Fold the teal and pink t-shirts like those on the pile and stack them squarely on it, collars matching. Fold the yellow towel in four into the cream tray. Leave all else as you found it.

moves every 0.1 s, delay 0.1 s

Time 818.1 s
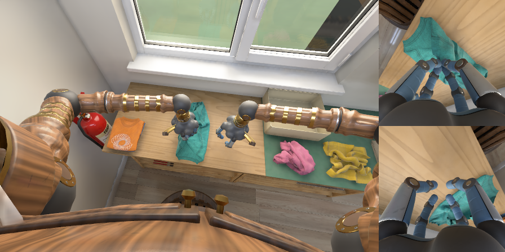C562 R557714344489599502402489516037t500472679i529500679m500528679r471500679e649603297 L501711348507600499402507516003t500511680i511497680m501489681r486499680e395620333

hold
R492499499 L493497499500500499500
R484499500 L487495500
R476499502 L480494501499500498500e480490494
R470499503 L476494501499501497500
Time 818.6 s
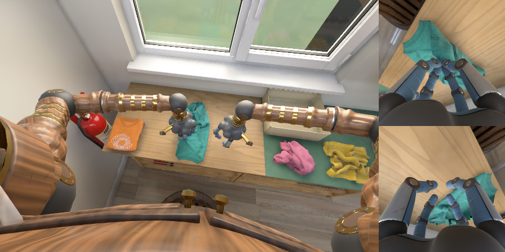C562 R552714344489599502402489516037t500472679i529500679m500528679r471500679e646604299 L497709348508600499402508516003t500511680i511497680m501489681r486499680e391619331

R465499502e476509521 L473495501500500496500
R462500502e473509522 L472496501499500496500
R461500502e470511521 L472498501499500497500
R461501501500500500500e469511520 L473500501500500497500
R463502502500500499500 L475503500499500497500
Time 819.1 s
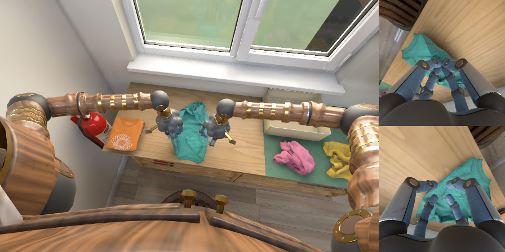C562 R533714346490599502402490516037t500472679i529500679m500528679r471500679e634609309 L483708349515599498402515516003t500511680i511498680m501489681r486499680e377614323

R462503502 L476505501499500498500
R463505501 L476507502500500498500
R464506501500500499500 L477509502500500498500
R468509501e466509515 L479510502500500498500
R472510501e470508511 L482512502
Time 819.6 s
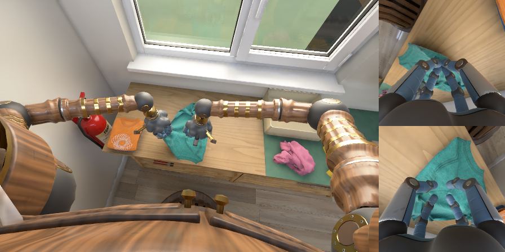C562 R512717348492600501402492516037t500472679i529500679m500528679r471500679e615616319 L470712351520598497403520516003t500511680i511498680m501489681r486499680e366611313

R478509500501500500500e476507507 L487511501
R485507500 L492508501500500500500
R493504500500500500500 L496504500
hold
hold
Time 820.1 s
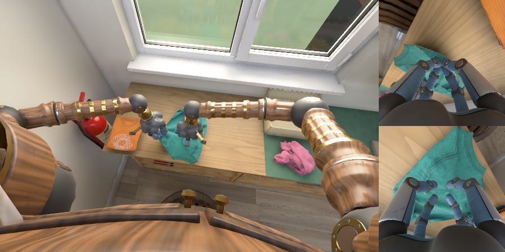C562 R503721348493600501402493516037t500472679i529500679m500528679r471500679e604619322 L464717352521598497404521516003t500511680i511498680m501489681r486499680e364611308

hold
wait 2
R500499499 L501500499
L502500499
hold
hold
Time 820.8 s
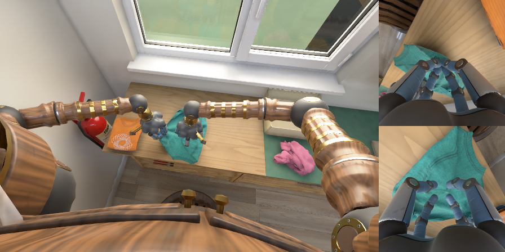C562 R503721348493600501402493516037t500472679i529500679m500528679r471500679e604619322 L464717352520598497403521516003t500511680i511498680m501489681r486499680e364611309

hold
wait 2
R497501500 L500499499500500499500
R493502501 L500499499500500497500
R490504501501500501500 L499500499499500496500
R489507502 L499500499499500496500
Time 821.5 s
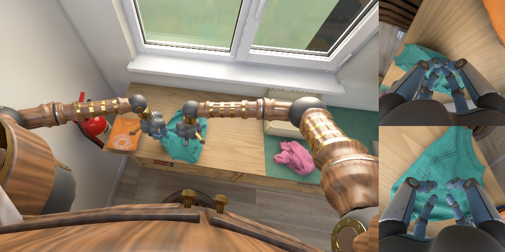C562 R501722349493600501402493516037t500472679i529500679m500528679r471500679e601620323 L464717352523597497404523516003t500511680i511498680m501489681r486499680e362611307

R491509501 L500500499500500496500
R494510500 L500500499500500496500
R497512500500500500500 L500501499499500497500
R498513499500500499500 L500501498499500498500
R500511499500500498500 L501500499
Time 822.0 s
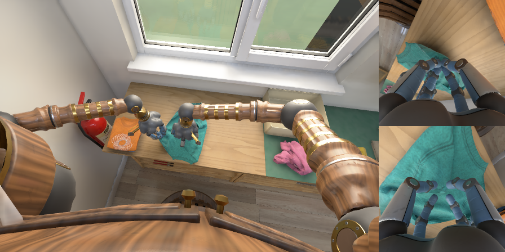C562 R497728350493600501402493516037t500472679i529500679m500528679r471500679e596623323 L464717352530595495406530516002t500511680i511498680m501489681r486499680e361611304

R501508499
R501504499
hold
hold
Rt500504500i495500500m500495500r504500500
hold
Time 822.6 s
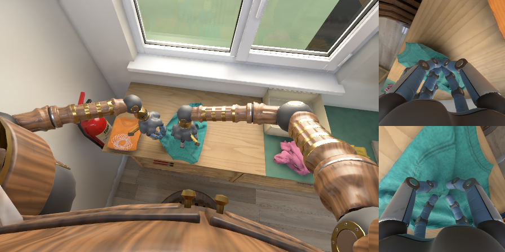C562 R497731350494600501401494516037t500472678i528500679m500528679r471500679e595624322 L464718352530595495406531516002t500511680i511498680m501489681r486499680e361612303

Rt500504500i495500500m500495500r504500500
Rt500504500i494500500m500495500r505500500
Rt500504500i495500500m500495500
Rt500505500i494500500m500494500r505500500
Rt500505500i494500500m500494500r505500500
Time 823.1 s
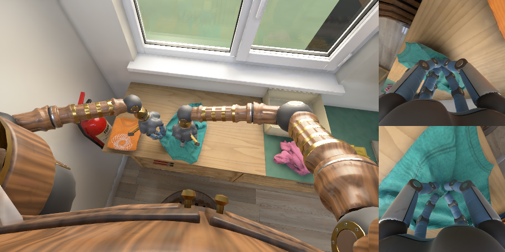C562 R497731350494600501401494516022t500479679i520500679m500520679r478500679e595624322 L464718352530595495406531516002t500511680i511498680m501489681r486499680e361612303

Rt500505500i494500499m500494499r505500500
Rt500505500i493500499m500494499r505500500
Rt500505500i494500500m500494500r506500500
Rt500505500i494500500m500495500r506500500
Rt500506499i492500499m500493499r507500499
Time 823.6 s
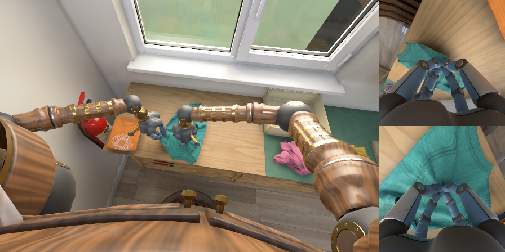C562 R497731350494600501401494516010t500485679i514500680m500514680r484500680e595624322 L464718352530595495406531516002t500511680i511498680m501489681r486499680e361611303

Rt500503499i496500498m500491499r508500499
Rm500494498r509500498
Rt500505497i492500496m500492496r506501497
Rt500514493i477501488m500479487r519501488
Rt500523486i464500477m500465476r532501477
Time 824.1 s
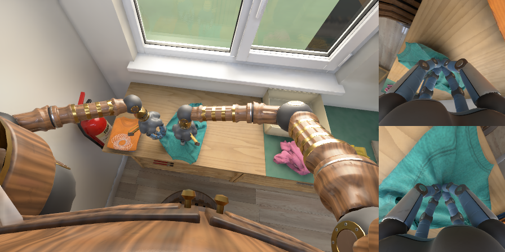C562 R497731350494600501401494516008t500486680i514500681m500513682r487499681e595624322 L464718352530595495406531516002t500511680i511498680m501489681r486499680e361612303

Rt500529480i456500467m500457466r540501468
Rr538502469
Rm500458467r538502470
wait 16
R501495499
R502490499500500501500e503494503
R503484499500500502500e508492503
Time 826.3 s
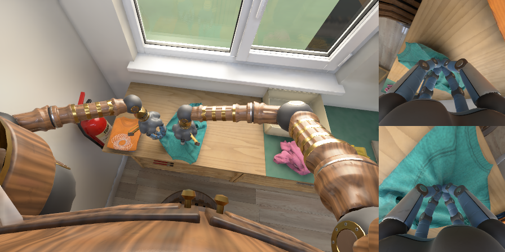C562 R497729350494600501401494516005t500488680i512500681m500512681r490497679e596623323 L464718352530595495406531516002t500511680i511498680m501489681r486499680e361612303

R505480498501500502500e513492501
R507479497501500502500e514492500
R508480497500500502500
R511481497
R513482496
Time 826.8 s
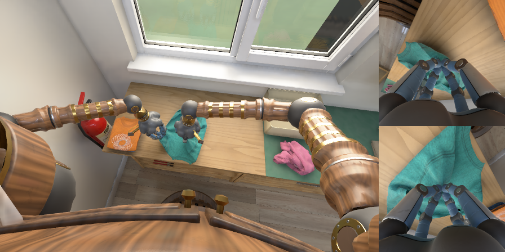C562 R500718349491600502402490516005t500488680i512500681m500512681r490497679e604619323 L464718352530595495406531516002t500511680i511498680m501489681r486499680e361612303

R516483495
R517484494500500501500
R515488495
R512492496
hold
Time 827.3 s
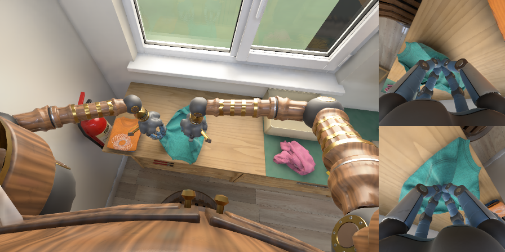C562 R508711347490599502402489516005t500488680i512500681m500512681r490497679e613615320 L464718352530595495406531516002t500511680i511498680m501489681r486499680e361612303

hold
hold
R501499499
hold
hold
